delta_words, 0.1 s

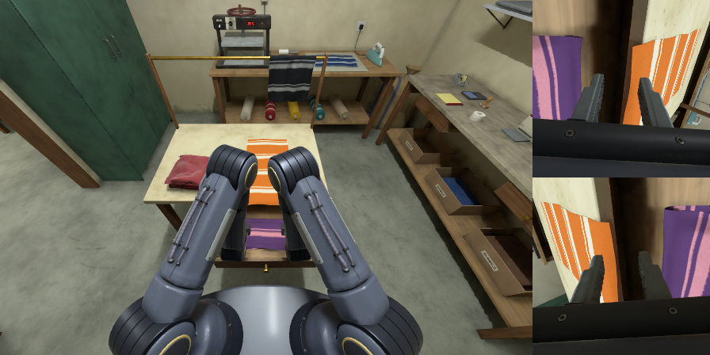R 102 757 409, 0 58 81, -1 81 -58, 36. L -104 758 408, 0 59 81, 0 -81 59, 36. Base. Head 0 50. Camera 1599, 0 77 64, 100 0 0

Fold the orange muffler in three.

R down 10 away 28 tipaway 8 L down 11 away 28 tipaway 8 B500500500 E500500
